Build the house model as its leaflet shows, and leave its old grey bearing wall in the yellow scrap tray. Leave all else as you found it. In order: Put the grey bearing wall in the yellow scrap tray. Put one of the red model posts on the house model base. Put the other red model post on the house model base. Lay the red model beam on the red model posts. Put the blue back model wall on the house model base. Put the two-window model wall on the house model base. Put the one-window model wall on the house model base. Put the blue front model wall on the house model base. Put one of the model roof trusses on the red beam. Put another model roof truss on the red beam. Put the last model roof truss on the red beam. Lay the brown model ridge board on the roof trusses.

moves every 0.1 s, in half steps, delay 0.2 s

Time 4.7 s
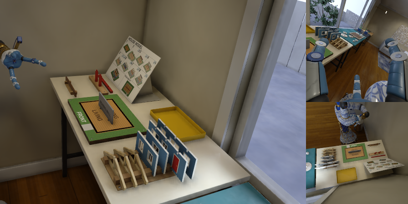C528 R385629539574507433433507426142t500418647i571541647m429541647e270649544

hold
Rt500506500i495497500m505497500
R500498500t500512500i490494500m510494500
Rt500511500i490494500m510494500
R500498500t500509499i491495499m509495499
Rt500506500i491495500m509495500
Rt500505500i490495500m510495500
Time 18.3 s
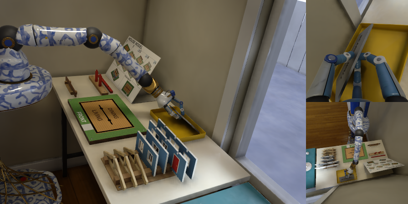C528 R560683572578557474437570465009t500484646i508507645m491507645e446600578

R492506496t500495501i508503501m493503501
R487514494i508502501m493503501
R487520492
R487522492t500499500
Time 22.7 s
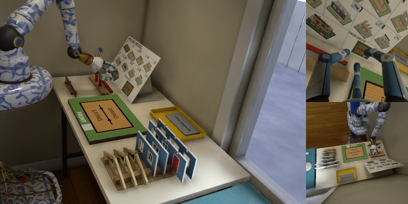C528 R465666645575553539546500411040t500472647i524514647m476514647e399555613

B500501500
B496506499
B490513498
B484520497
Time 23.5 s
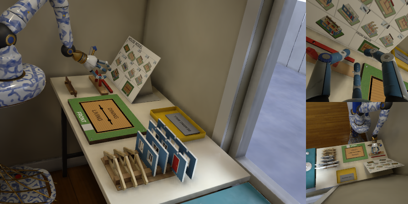C528 R455666650576553538545500411040t500472647i524514647m476514647e390555617

B491512498
hold
hold
hold
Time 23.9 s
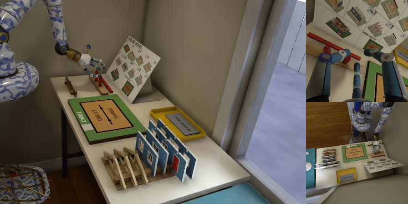C528 R447666653576553537544500410040t500472647i524514647m476514647e381555621

hold
R499510504
R499524509501498497500
R500536511
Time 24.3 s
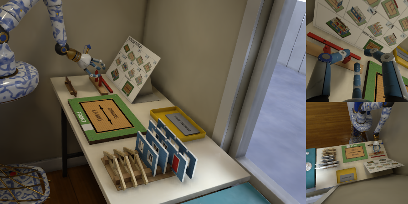C528 R447667653576553537544500410040t500472647i524514647m476514647e381555621

R499542509501500497500
R499538504501500497500
R500532500t500504500i498498500m503498500
R501526497t500506500i496497500m505497500
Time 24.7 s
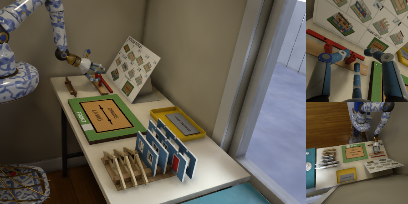C528 R447675655577552538545500410040t500472647i524514647m476514647e383562626

R500522500t500506500i496497500m505497500
R500514500t500506500i495498500m505497500
Rt500506500i495498500m505497500
Rt500506500i495498500m505497500
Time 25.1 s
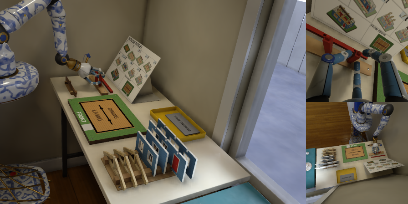C528 R447680655577551539545500411029t500478647i521512647m481511647e386568628

Rt500506500i496497500m505497500
Rt500502499i499499499m502499499
Rt500507496i492495496m509494495
Rt500513493i485490491m515490490
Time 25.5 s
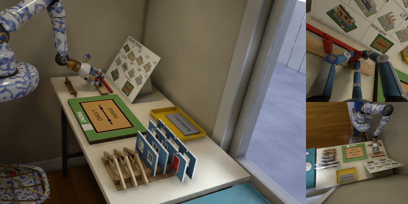C528 R448680655577551539545500411020t500483648i517510647m485509648e386568628

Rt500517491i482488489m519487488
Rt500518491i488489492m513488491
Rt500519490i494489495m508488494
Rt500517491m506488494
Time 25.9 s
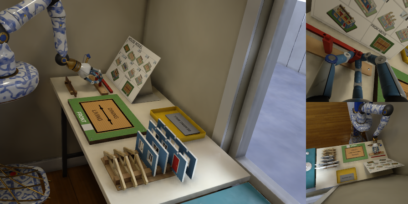C528 R448680655577551539545500411009t500483647i507508643m494508643e386568628

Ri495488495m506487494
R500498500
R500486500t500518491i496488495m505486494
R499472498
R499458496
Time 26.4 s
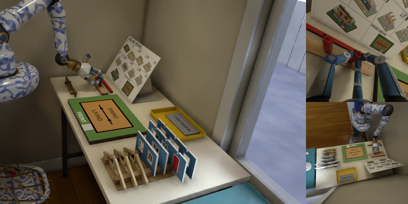C528 R448680655577551539545500411008t500483647i507508643m494507643e386568628

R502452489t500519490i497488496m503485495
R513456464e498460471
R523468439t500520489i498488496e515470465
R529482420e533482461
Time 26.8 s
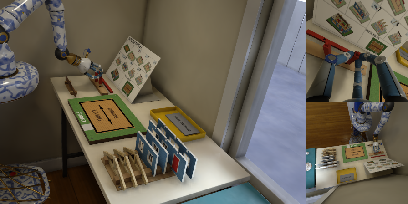C528 R448671653577551539545500411008t500483647i507507643m494507644e384561624

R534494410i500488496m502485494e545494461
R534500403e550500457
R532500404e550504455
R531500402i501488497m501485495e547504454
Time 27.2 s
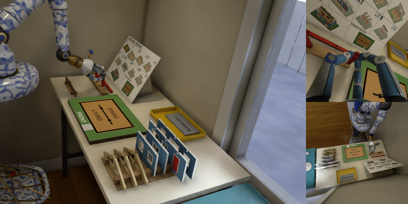C528 R455668635577551539545500411008t500482647i508506643m494506644e390556616

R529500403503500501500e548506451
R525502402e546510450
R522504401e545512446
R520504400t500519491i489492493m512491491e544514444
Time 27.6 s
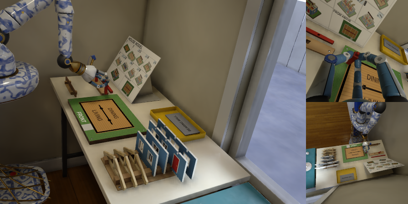C528 R461668613577551539545501411008t500482647i508506643m494506644e401557606

R517504398e541516443
R515504399e539518442
R516504401e536518440
R515504399t500517491i490490492m510488491e534520439
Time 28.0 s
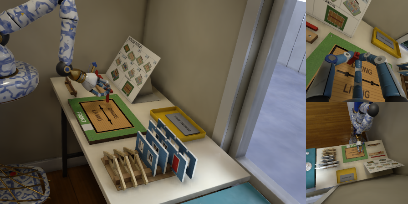C528 R466669591576551539545501411008t500483647i507507643m495508643e410560594

R514506402e529520439
R512508409e526524442
R511510422e522526450
R506514445e518528462
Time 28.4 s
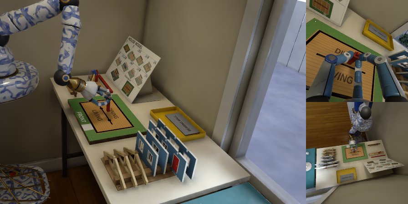C528 R469670569576551539545501411008t500483647i507507643m495508643e418564581

R503516467e514524478
R501512485500500500500
hold
Ri491489493
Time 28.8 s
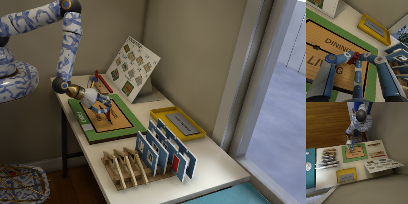C528 R470673559576551539545501411008t500483647i507507643m495508643e422569573

hold
hold
R506500500504498505500
R513502502507498508500
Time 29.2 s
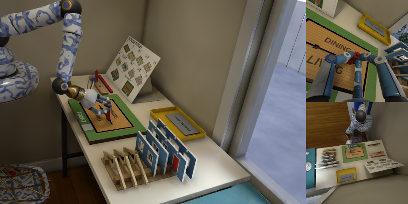C528 R470674558576551539545501411008t500483647i507507643m495508643e423570572

R513506502
R510508503
R503508503501500502500m509487492
R501508502
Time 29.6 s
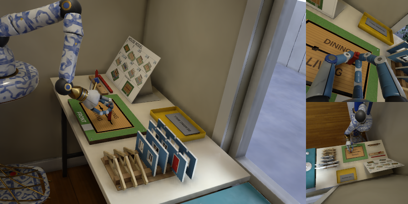C528 R473675559574553542546506411008t500483647i507507643m495508643e423570571

R500508500
R500508500
R500510500
R500510500
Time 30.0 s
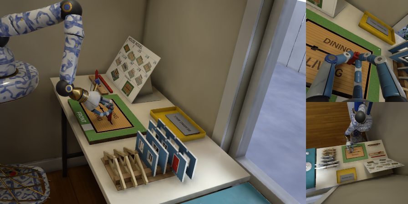C528 R473676559574553542546506411008t500483647i507507643m495507643e423572571

R500506500
hold
hold
R499506498501498497500
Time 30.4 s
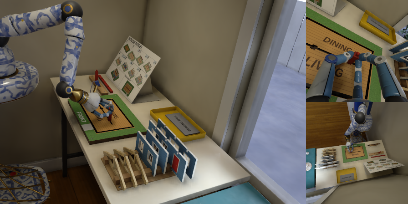C528 R473678559574553542546506411008t500483647i507507643m495507643e424573571

R499510496503496497500t500514494i493492495m508492494
R499508498t500505498i498497498m502496498
R500504500t500499500i501500500m499500500
Rt500499500i501501500m499501500
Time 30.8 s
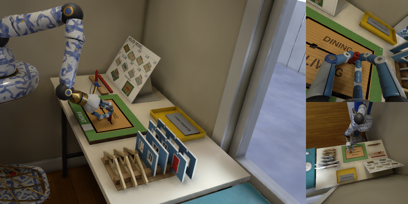C528 R473679559574551544548507412008t500483647i507507643m495507643e425575569

Rt500499499i501501500m498501500
R500500500t500498499i502501500m498501500
Rt500497499i503501500m496502500
hold
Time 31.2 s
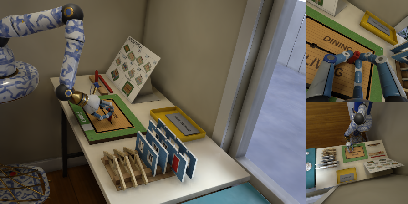C528 R473680559574552544548507412013t500480647i509508643m493509643e425576569

Rt500499500i503501501m495502501
Ri505501502m494501502
R500496500t500497500i508503503m490502503
R500480500t500494500i511504502m489503502
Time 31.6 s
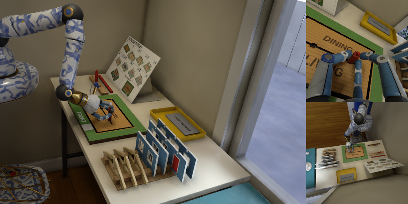C528 R473680559574552544548507412019t500477647i512509643m490510644e425576569

R498460501t500495500e486468509
R498438505500498500500i505502501m495502501e476446515
R494424519e462430520
R486430545500494500500i501501501e458430530
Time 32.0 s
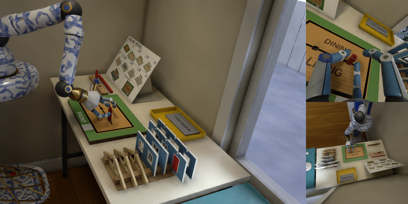C528 R473674559573552544548507412037t500472647i522513646m478513646e424572570

R479442571499490498500m499500500e455438539
R475454585499488498500e453444542
R473460590499486498500e453450540
R472462595499486498500e449452541
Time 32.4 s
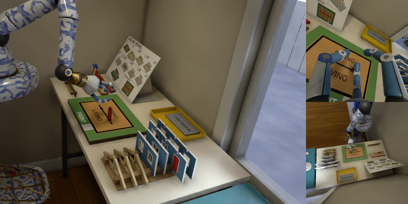C528 R469659571572551547552506415039t500472647i524514647m476514647e414557576

R472466595497486499500e448458538
R472470595497486499500e449462535
R472474595499488498500e450468533
R471480597499488498500e452474532
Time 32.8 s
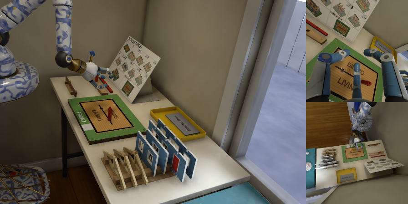C528 R462651591567551553560504420039t500472647i524514647m476514647e403546585

R473484597497488499500e453478534
R472490599497496499500
R470494600497506497500
R468498601497510499500
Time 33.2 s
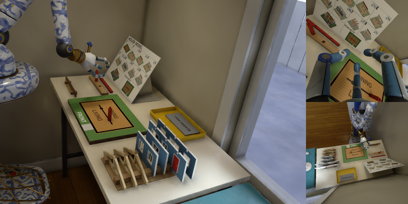C528 R456647613564551558566502425039t500472647i524514647m476514647e392540593

R468504601498512501500e442500559
R470508600499514498500
R470514600499514498500
R469520598500514500500
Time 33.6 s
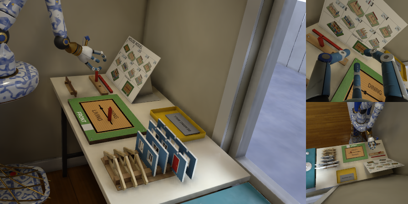C528 R449647635568552552560500420040t500472647i524514647m476514647e380539603

R471524597500514500500
R471534593499512498500e448544569
R475548585499512498500e452558574
R482564564500512500500e470568570
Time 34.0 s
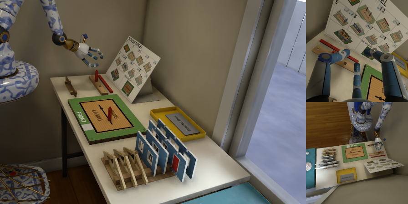C528 R442652656573552545552500415040t500472647i524514647m476514647e369543617

R489572540500508500500
R497560520
R500540506499502498500
R502520499
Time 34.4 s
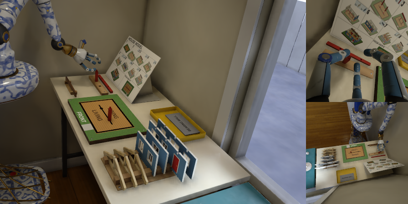C528 R438666669576552539546500411040t500472647i524514647m476514647e362557631

R500506500500500500500
hold
hold
hold
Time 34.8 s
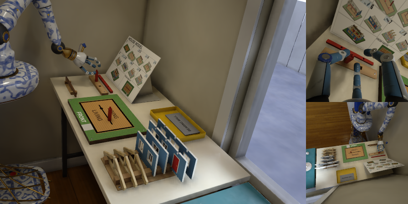C528 R438670669577551539545500411040t500472647i524514647m476514647e363562634

R502500499
R503510503
R507524508
R505532507
R501534504t500503500i497498500m503499500
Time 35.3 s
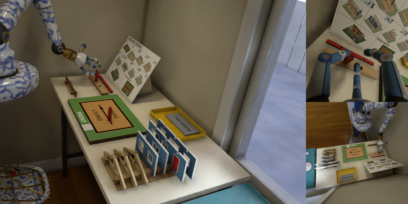C528 R439672670577551539545500411040t500472647i524514647m476514647e363563635

R500532500t500505500i495497500m505498500
R499528498t500505500m504497500
R499514498t500505500i495497500m504497500
Rt500505500i495497500m504497500
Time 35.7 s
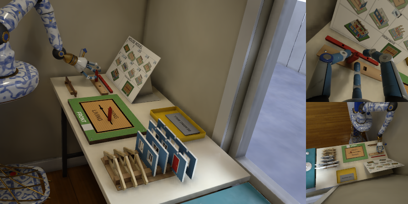C528 R439679670577551539545500411033t500476647i521512647m479513647e365570638

R500500500t500505500i495497500m505498500
Rt500505500i495497500m505497500
Rt500503500i495497500m505497500
Rt500500499i500499500m505497500
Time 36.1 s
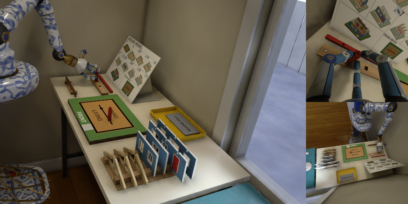C528 R439680670576551539545500411021t500481647i516509647m484509647e366571638

Rt500507497i492495495m507496496
Rt500514494i486491491m513492492
Rt500519491i481488487m517488487
Ri487488491m513489491
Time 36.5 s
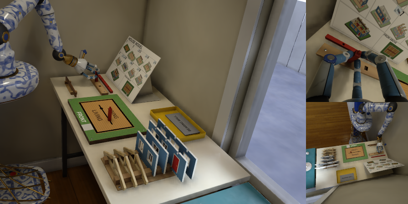C528 R439680670576551539545500411014t500482647i511508646m489508646e366571638

Rt500519490i491488493m509489492
Rt500518491i492487494m509488493
R499496498i493487493m508488493
R500486500
R500472500i494486493m508487493e487480494
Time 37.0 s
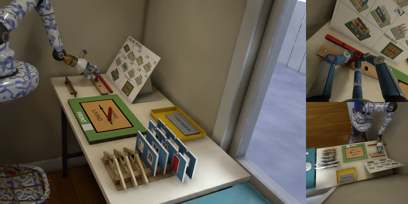C528 R439680670576551539545500411008t500483647i506507644m493507644e366571638

R501460496
R503454490
R512458468t500519490i495486494m506487493
R524466443
